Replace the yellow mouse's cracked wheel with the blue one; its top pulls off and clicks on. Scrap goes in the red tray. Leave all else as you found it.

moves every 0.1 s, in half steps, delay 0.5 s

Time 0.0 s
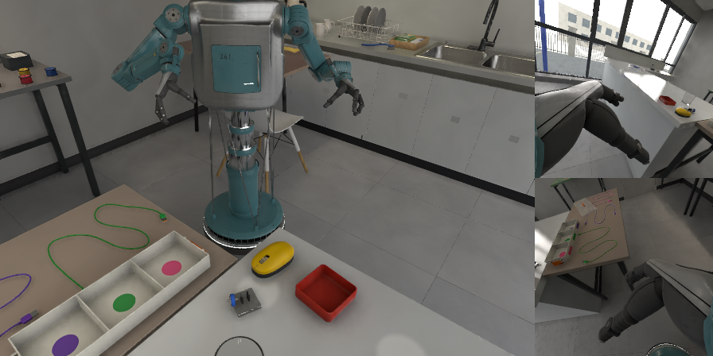C534 R426623537561563452421543457096t515488623i521606624m504606625e362616603 L568625549448550431425511565096t515512623i521394624m504394625e566627667

hold
B502501499
B506505497
B511510493
B517515489
B523520486
B529524483
B534527480
B538531478
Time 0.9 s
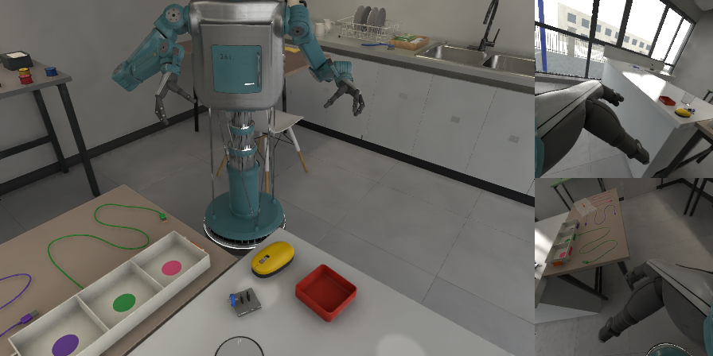C534 R427623535560563451421543457096t515488623i521606624m504606625e364616601 L569625546447550432425511566096t515512623i521394624m504394625e568627664

B542534475
B545537473
B548539471
B551541470
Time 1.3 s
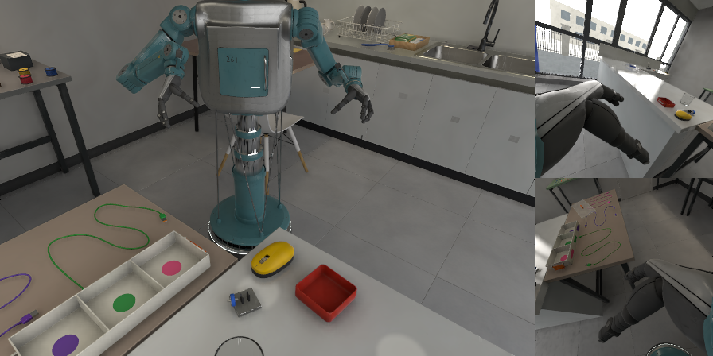C534 R432623525558563448418543462096t515488623i521606624m504606625e371616595 L574625528444550435429511569096t515512623i521394624m504394625e579627646

B552543469
B553544469
B554544468
B554543468
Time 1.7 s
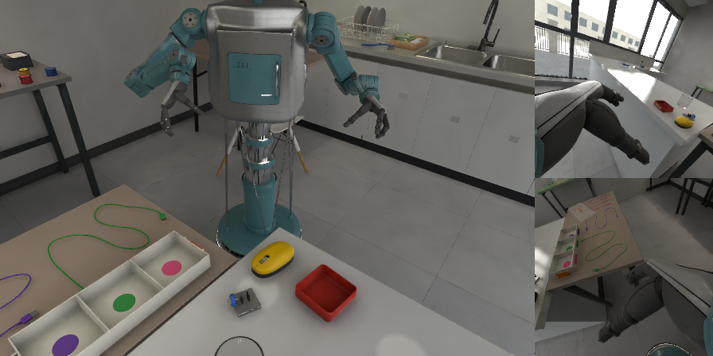C534 R437623510554563444416543467096t515488623i521606624m504606625e380616586 L579625504439550439434511574096t515512623i521394624m504394625e590627625

B554542468
B552542469
B549541471
B547538473
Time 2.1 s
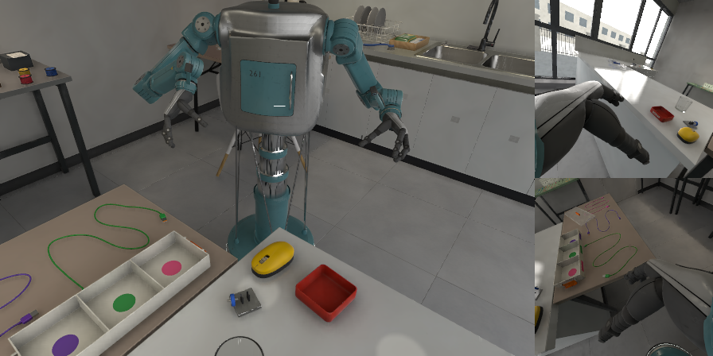C534 R443623487548563439413543477096t515488623i521606624m504606625e396616567 L583625465433550446443511581096t515512623i521394624m504394625e609627580

B544535474
B540532476
B535529479
B530526482
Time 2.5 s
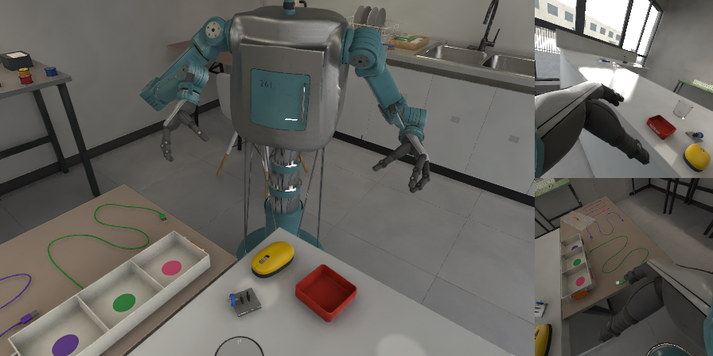C534 R446623467541563434411543485096t515488623i521606624m504606625e407616551 L583626431428550453451511586096t515512623i521394624m504394625e620627543

B525522484
B520517487
B515512491
B509507495
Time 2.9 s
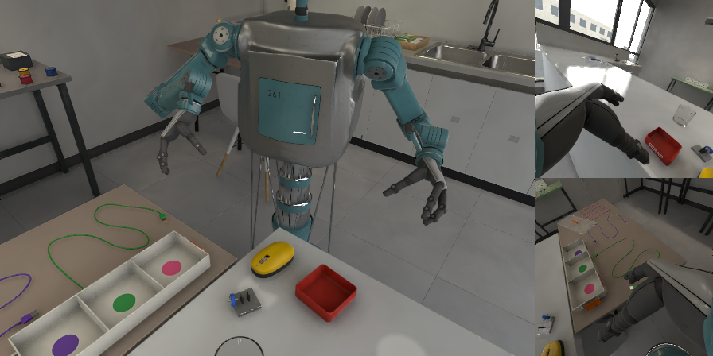C534 R446624450536563432410543492096t515488623i521606624m504606625e414616537 L581626405424550458457510590096t515512623i521394624m504394625e626627514

B504503498
hold
hold
hold
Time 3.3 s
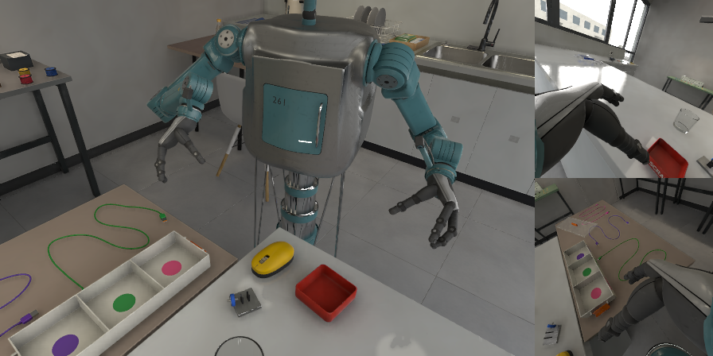C534 R446624442534563430410543496096t515488623i521606624m504606625e418616530 L579626391423550461461510591096t515512623i521394624m504394625e629627498

hold
R504500498500496502500t500502501i500498501m500497500 L492504503500504496500
R506502495500490504500t500508501i500492501m500492500 L482508506497510492500
R511502489499482508500t500511501i500489501m500488500 L469514509495520488500
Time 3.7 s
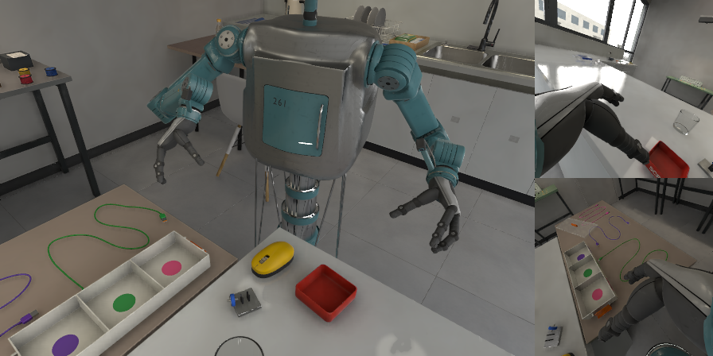C534 R446623441533563430410543496096t515488623i521606624m504606625e418616529 L579625390423550461461511592096t515512623i521394624m504394625e629627497

R517504486497476512500t500507500i500495500m500495500 L459518512492528485500
R521504484497472514500t500505500i500496500m500495500 L453518515490530481500
R520504482498470516500t500506501i500496501 L453518517490530479500
R520504482500470516500t500501500i500498500m500498500 L453518517488532481500
R521504484500470516500m500499500 L454516519488532481500
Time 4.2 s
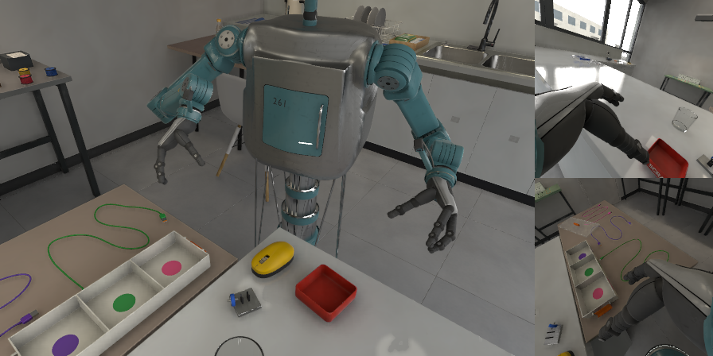C534 R447624441535564432409541492092t515493624i521599626m504601625e417616529 L576627391423553465466513593096t515512623i521394624m504394625e631625496

R522504484497470514500 L456514518488530481500
R520506482497470514500 L458512518486530481500
R520506482499470514500 L458512518484532483500
R522504482497470514500e493488489 L460512518484532483500
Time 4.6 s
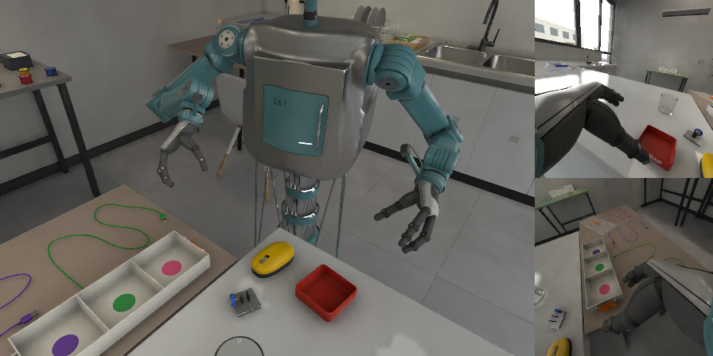C534 R452625437542567439409531472077t515502625i521593626m504594625e417615528 L566631395425562478491523597096t515512623i521394624m504394625e638620489

R522506484498470516500 L462510518484530483500
R521506484498470516500 L460508518482530484500
R520506482499470514500 L462508518480530484500
R522508482499470514500 L464510518481530486500
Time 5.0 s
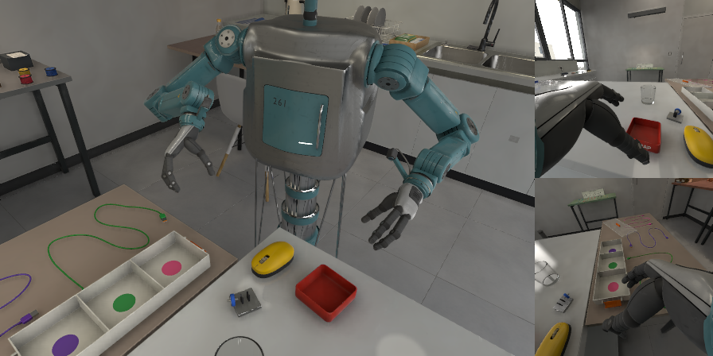C534 R456626434546572448415520452079t515500624i521593626m504594625e416614526 L557635399430570488517533593096t515512623i521394624m504394625e643615480

R522508484497470514500 L464510518482528486500
R521508484498468516500 L465508516481528486500
R521508484500470516500 L465508514481530486500
R522508482499470514500 L467508513481530486500
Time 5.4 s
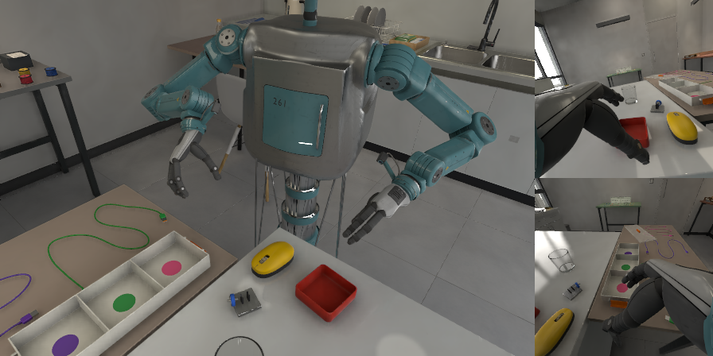C534 R461628431548577458426510433079t515500624i521593625m504594625e415612523 L548637403437578494542540582096t515512623i521394624m504394625e646610469

R522508482497470514500 L469508511479530488500
R521508484497470514500 L469508513479530488500
R522508484498470516500 L469508511479528488500
R522510484500470516500 L469508509479528488500
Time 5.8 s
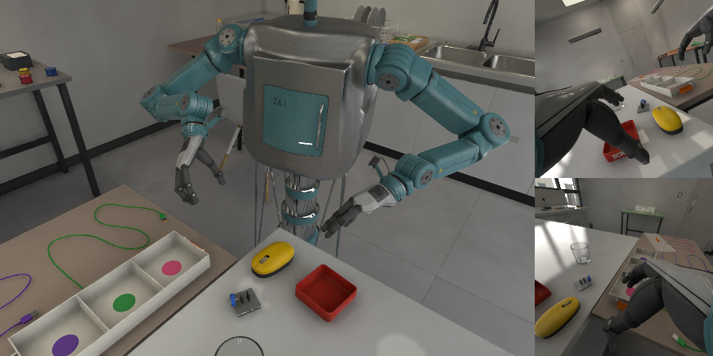C534 R466630427547582469443501418079t515500624i521593625m504594625e415610519 L541639407445583494562545564096t515512623i521394624m504394625e646605458

R522510484499470514500 L471508507479530488500
R522510484497470514500e501484472 L471508507477530488500
R522510484497470514500 L473508507477528490500
R524510483500470516500 L473508507477528490500
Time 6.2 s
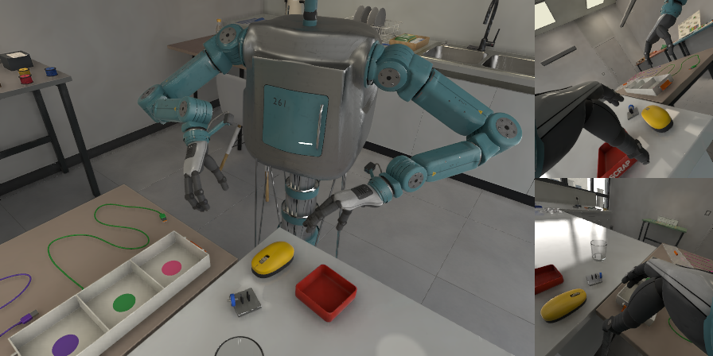C534 R471631424544587478463495407079t515500624i521593625m504594625e416609514 L534641409452587492578547541096t515512623i521394624m504394625e643601447

R526512481500470516500 L472508503477530490500
R526512481497470514500 L474510501477530490500
R526514481497470514500 L474510501477530490500
R526514483497470514500 L476508500477528490500
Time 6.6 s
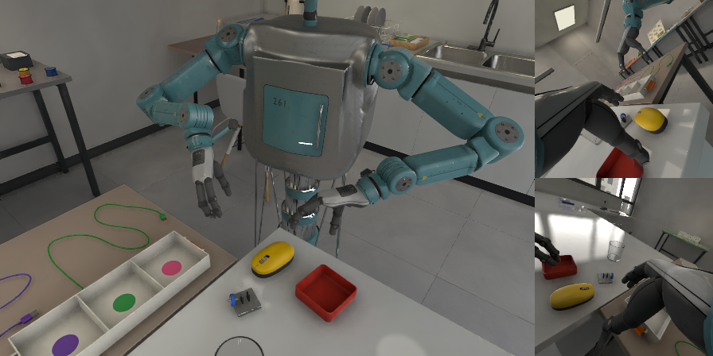C534 R475634421537592486486491401079t515500624i521593625m504594625e416606508 L528643411458590487589544515096t515512623i521394624m504394625e638601439

R528516481498470516500 L476508498477528492500
R530518479500470516500 L478510496477530492500
R532518479499470514500 L478510496477530492500
R534520479497470514500 L477510494477530492500
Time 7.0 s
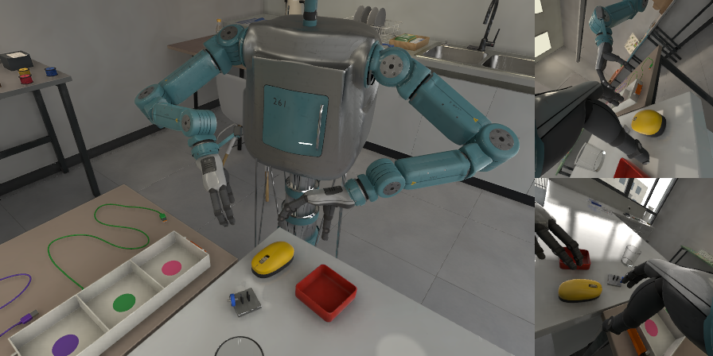C534 R481637417529595493509490401079t515500624i521593625m504594625e419604500 L523646411461590480592538488096t515512623i521394624m504394625e631603433

R536524476498470516500 L479510494477530492500
R536526476498470516500 L481510492477530494500
R536526476499470514500 L483510490479530494500
R534524479499474512500 L483508492479528494500
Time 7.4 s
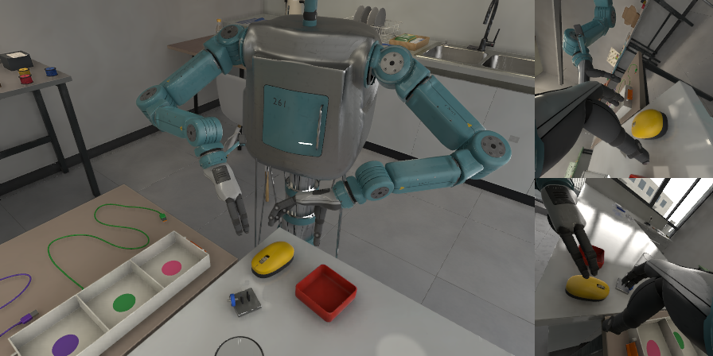C534 R486641413519598498533491406079t515500624i521593625m504594625e424602492 L517647410461588473588528462096t515512623i521394624m504394625e625605429

R526518483499480510500 L487506493483520496500
R517510490499488506500 L493506495490514497500
R508506495498494504500
R502502498 L498500500
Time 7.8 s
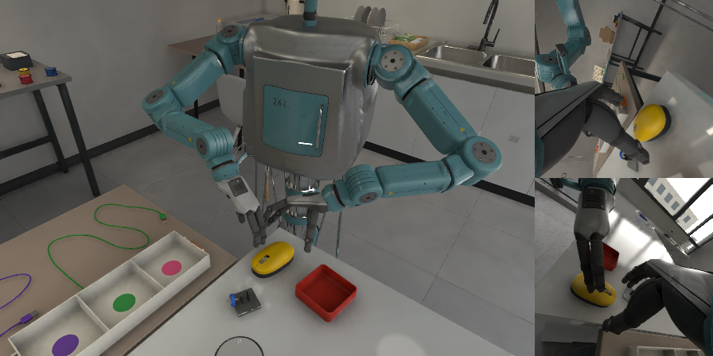C534 R494646408508600499554495416079t515500624i521593625m504594625e432600483 L513650409459585467578515440096t515512623i521394624m504394625e618607425

hold
hold
hold
hold
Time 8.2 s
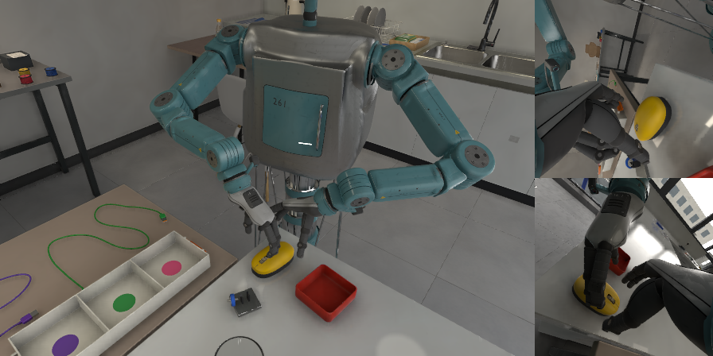C534 R498649405501600499564499424079t515500624i521593625m504594625e437600479 L511651407456583465569506428096t515512623i521394624m504394625e615607423

hold
R502506498 L498508500t500495501i500505501m500506500
R503514494 L494518501t500489501i500511501m500511500
R509526487 L486532501t500494502i500504501m500504500
R511536485 L484544500498500498500t500485502i500509501m500505500
R509542487 L488548499t500497500i500503500m500503500
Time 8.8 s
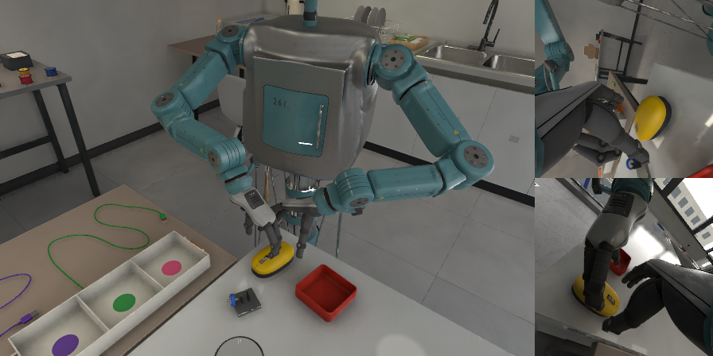C534 R498649405501600499565499424079t515500624i521593625m504594625e437600479 L510651407456583465569506428096t515512623i521394624m504394625e615607423

R503540492e516510496 L494544501t500492501i500506501m500504500
R504530496 L498534502t500507498i500498499
R500520498 L500522500t500501500i500501500m500502500
R500510500 L500510500t500490500i500507500m500505500
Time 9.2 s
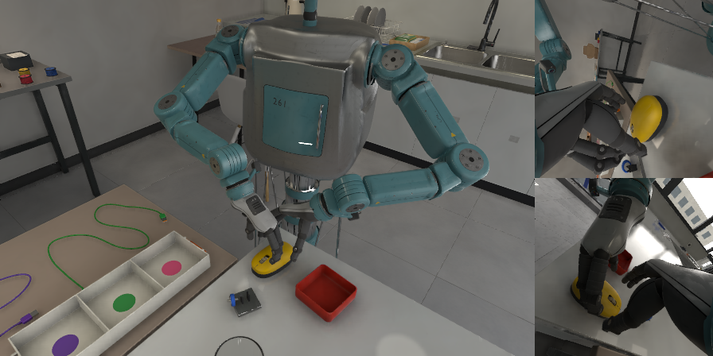C534 R500655402501600499565499424079t515500624i521593625m504594625e440602478 L508657407457583465569505428085t515502626i521403626m504402625e612611424

Lt500502500i500499500m500501500
L500500500t500495500i500503500m500502500
Lt500507499i500495499m500497500
Li500499499m500503500
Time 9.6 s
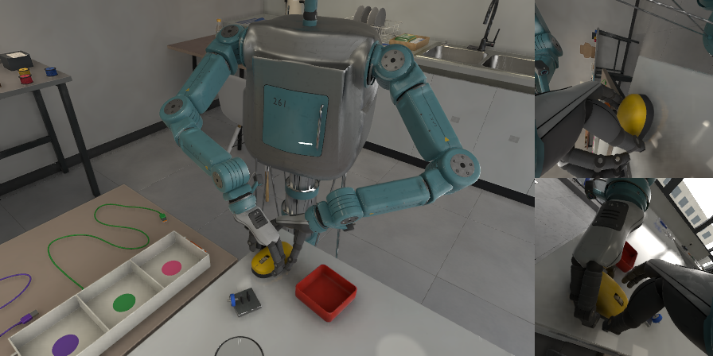C534 R500661401501600499565499424079t515500624i521593625m504594625e443604477 L507665407457583464569505428079t515500625i521407626m504406625e610614425

L500502500t500501499i500502499m500505500
Lt500499499i500504500m500505500
L500504500t500498499i500505500m500505500
Lt500496500i500506500m500505500
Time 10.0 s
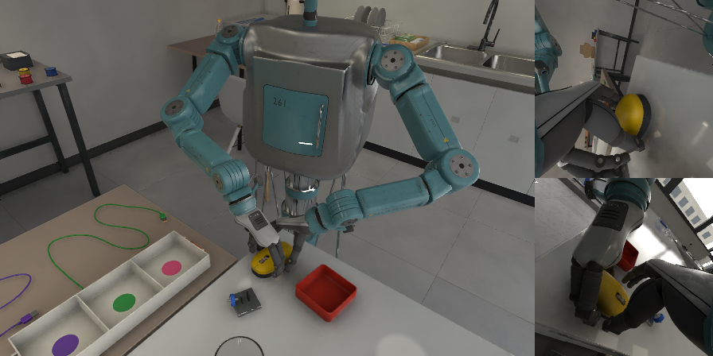C534 R501662401501600499565499424079t515500624i521593625m504594625e443604477 L507665407457583464569505428072t515496626i521409626m504408625e610614426

Lt500495500m499500500
Lt500494500i500505500m500499500
Li500505500m500498500
Lt500495500i500504500m500503500
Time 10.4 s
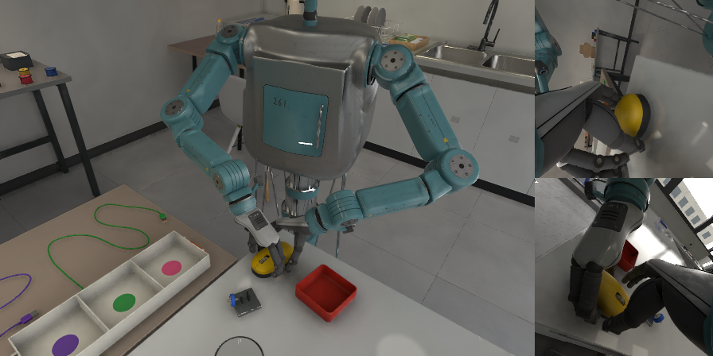C534 R501662401501600499565499424079t515500624i521593625m504594625e443604477 L507665407457583464569505428071t515498625i521411625m504412625e610614426

Lt501483499i500511499m500507499
Lt502472497i499518498m500511499
Lt502469495i499520497m500510498
Lt502468495i499522497m500512498
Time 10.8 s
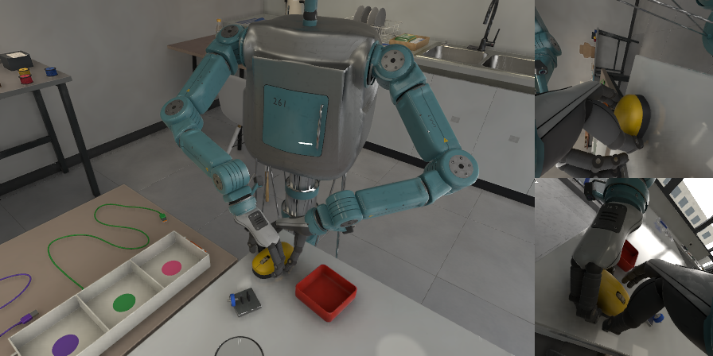C534 R500662401501600499565499424079t515500624i521593625m504594625e443604477 L507666407457583464569505428064t515494624i521416625m504413625e610614426

hold
hold
hold
Lm500494500
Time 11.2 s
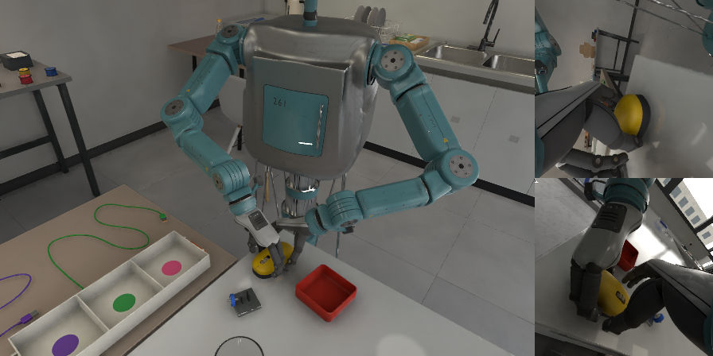C534 R500662401501600499565499424079t515500624i521593625m504594625e443604477 L507666407457583464569505428060t515492624i521417625m504416625e610614426

Lm500485500
Lm500485500
Lt503471495i500524496m500484499
Li500525496m500484498
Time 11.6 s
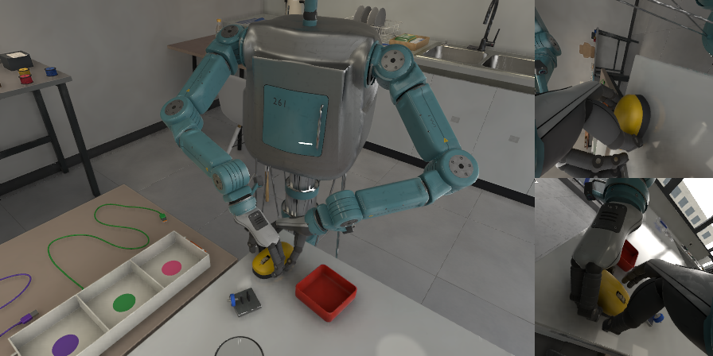C534 R500662401501600499565499424079t515500624i521593625m504594625e443604478 L507666407457583464569505428060t515492624i521418625m504416625e610614426

Li499525496m500484497
L500502500m500487497
Lm500491498
Lm500493499
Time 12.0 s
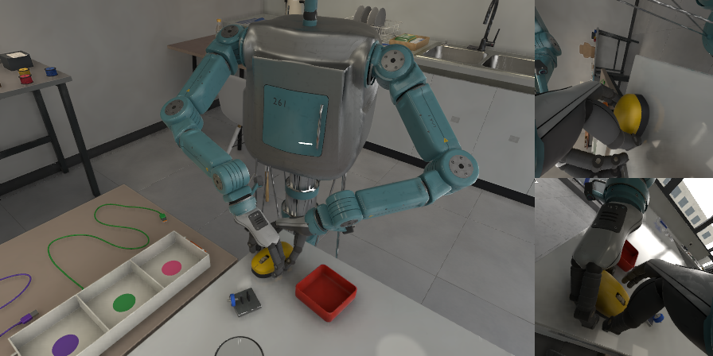C534 R500662401501600499565499424079t515500624i521593625m504594625e443604477 L507666407457583464569505428066t514489624i521416626m503402625e610614426

hold
hold
hold
R505504506t500504500i500498500m500497500
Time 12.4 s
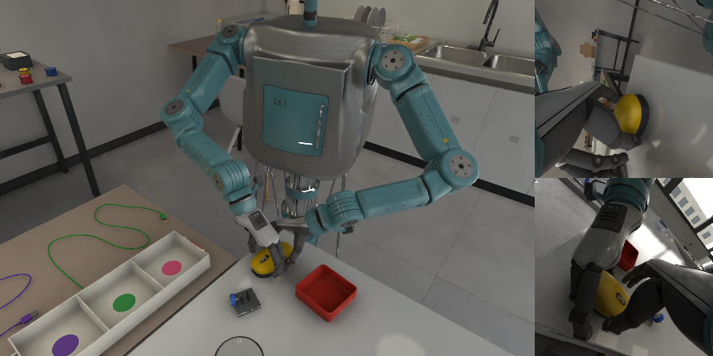C534 R501662401501600499565499424079t515500624i521593625m504594625e443604477 L507666407457583464569505428076t514489624i521416626m503382622e610614426

R509508511t500506500i500495500m500495500
R514510515t500506500m500495500
R514508515t500506500i500495500m500495500
R509506509t500505500i500495500m500495500
Rt500505500i500495500m500495500
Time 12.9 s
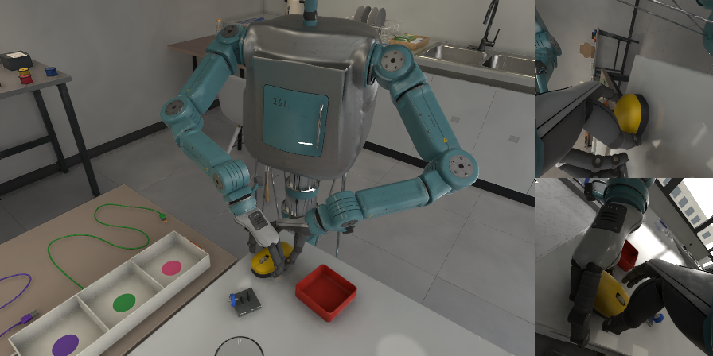C534 R501662402501600499565499424077t515501624i521593625m504593625e443604478 L507666407457583464569505428077t514489625i521415625m503377622e610614426

Rt500499500i500495500m500495500
Rt500501500i500499500m500499500
Rt501513500i500493500m500497500
Rt502526497i500486499m500494499
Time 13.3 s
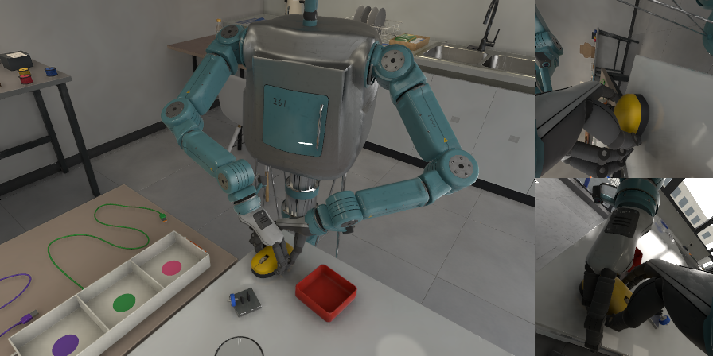C534 R503663404501600499565499424064t515507624i521586625m504586625e443606479 L507666407457583464569505428077t514489625i521415625m503377622e610614426

Rt502533495i500481498m500490498
hold
Rt502532494i499479497m500488498
Rt503532494
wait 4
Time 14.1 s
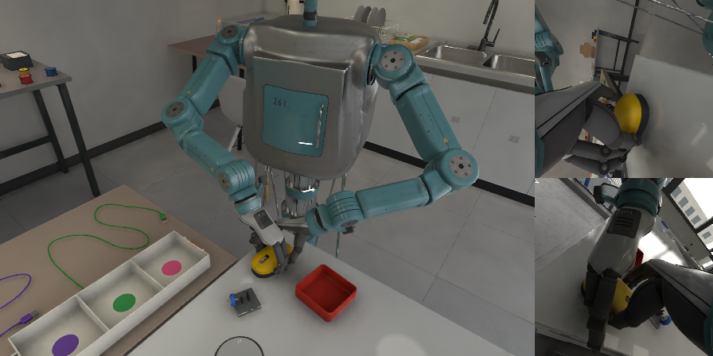C534 R503664404501600499565499424059t515510624i521584625m504584625e443606479 L507666407457583464569505428077t515489625i521415625m503377622e610614426

hold
L498504500
L498508500
R500496500 L500512500
R500492500 L500516500
R502488500 L500520500
R500490500 L500522500
R498490498
R498490498
hold
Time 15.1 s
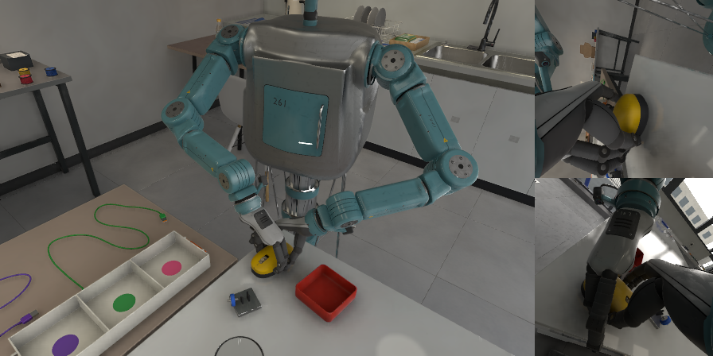C534 R503663404501600499565499424059t515510624i521584625m504584625e443606479 L507666407457583464569505428077t514489624i520415625m503377622e610614426

hold
hold
hold
hold
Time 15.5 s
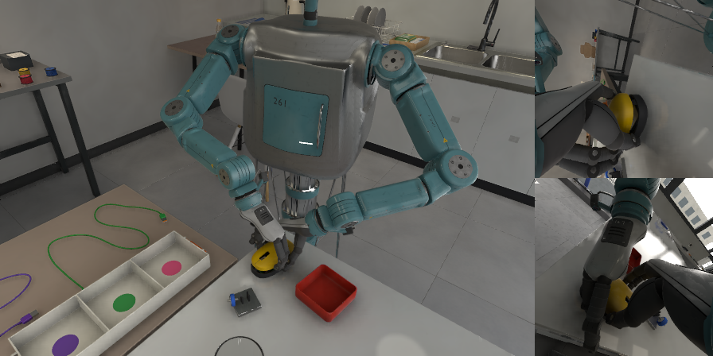C534 R504660405501600499565499424059t515510624i521584625m504584625e442605478 L507667408456582464569505428078t512489624i520416625m503377622e610615426

R498502496
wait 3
L500514498t503486499i500513499m500498500
L500510498t500501500i500501500m499500500
L500504498i500499500m500501500
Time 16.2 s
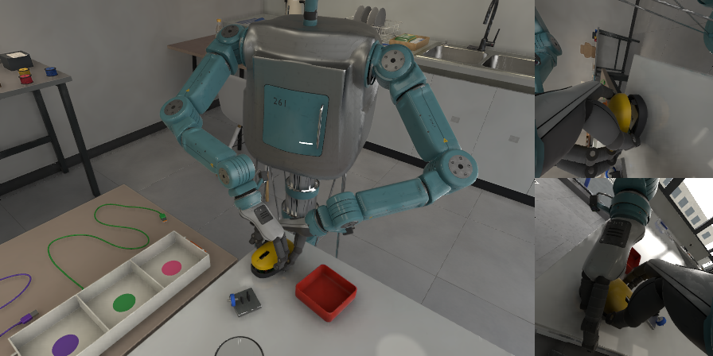C534 R503660404501600499565499424059t515510624i521584625m504584625e442605478 L507667408456582464569505428078t512489624i520416625m503377622e610615426

L498498498t500501500i500499500
L498492498500500500500t501501500i500499500
L500490500t500502500i500498500
L506488503t501510499i501491500m500506502
Rt501532494m501489498 L511486509t502518499i501488500m501510503
L522474520t503517499i501485499m501512503
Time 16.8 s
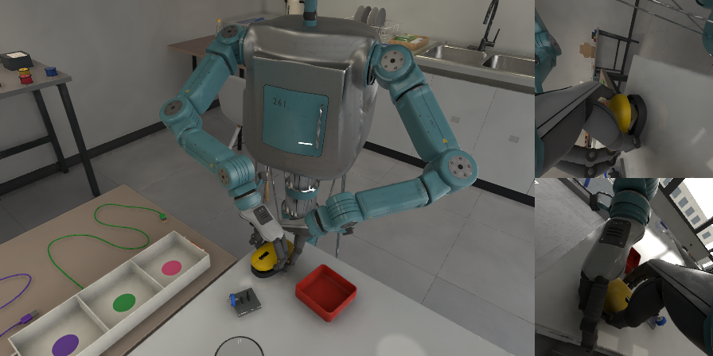C534 R503660404501600499565499424059t515510624i521584625m504584625e442605478 L507667407457583464569505428081t512492624i519413625m503378622e609614426

R500498500 L531460527i501490499m501509502
R500492500 L531450529t501505499
R500484500 L527450525t501502500m500503500
R500480500 L518462516
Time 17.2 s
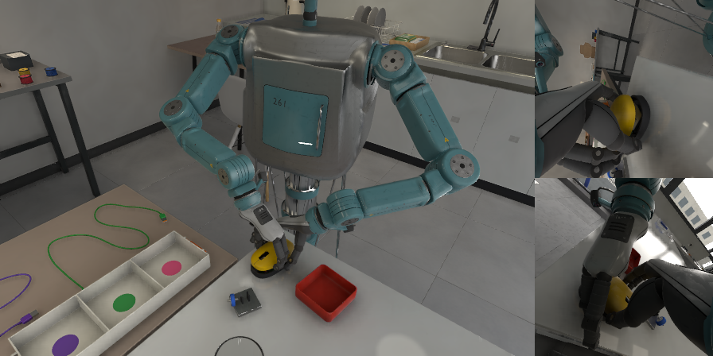C534 R503660404501600499565499424059t515510624i521584625m504584625e442605478 L508664408457583464569505428092t513501624i520405625m503383623e611613426

R500480500 L511476511
R500486500 L505488506t500499500
hold
hold
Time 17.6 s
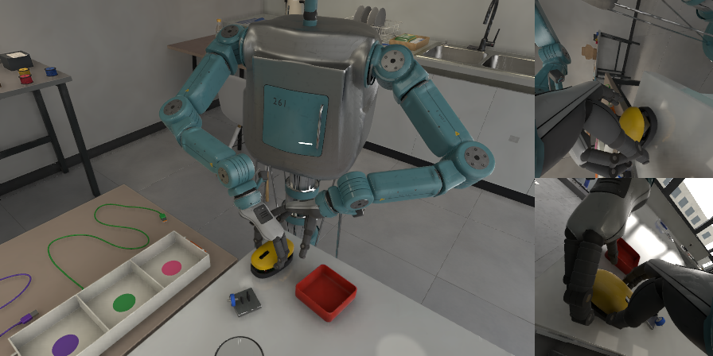C534 R503659404501600499565499424059t514510624i521584625m504584625e442604478 L515654414457583464569505428096t515513623i521394624m504392625e619608427

hold
hold
Rt503532494
R502500502
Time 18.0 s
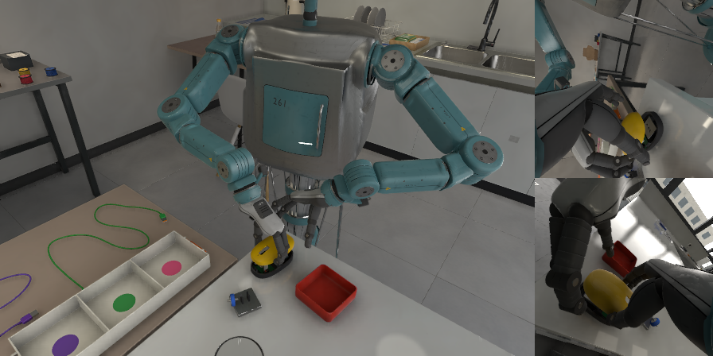C534 R503656404501600499565499424059t514510624i521584625m504584625e441603478 L516651415457583464569505428096t515513623i521395624m504393625e621606427

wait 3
Lm500501500
Li499500500m500515500
Li496500499m500547485
Li495500499m501555465
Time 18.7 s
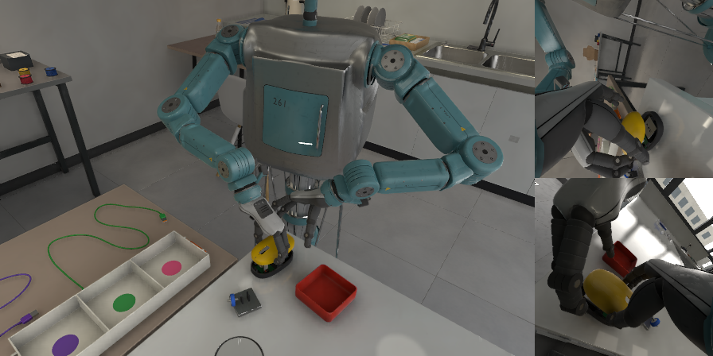C534 R503656404501600499565499424059t514510624i521584625m504584625e441603478 L516651415457583464569505428096t515512623i521395624m504393625e621606427

Lm502541454
Li498499500m502517465
hold
hold
hold
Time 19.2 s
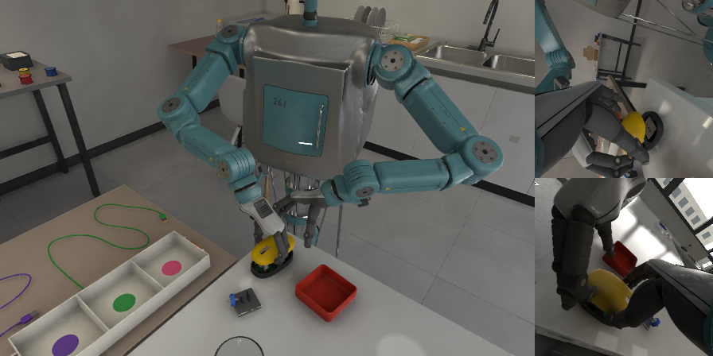C534 R503656404501600499565499424059t514510624i521584625m504584625e441603478 L516651415457583464569505428080t515512623i517395624m504439610e621606427

R491498495498500500500 Lt500491502i500506502
R479492488496498500500 Lt500485502i500511502
R459484476492498501500t504532494 L498500498502498500500t500486501i500512501
R441478468486500503500 L496502496506492501500i500511497
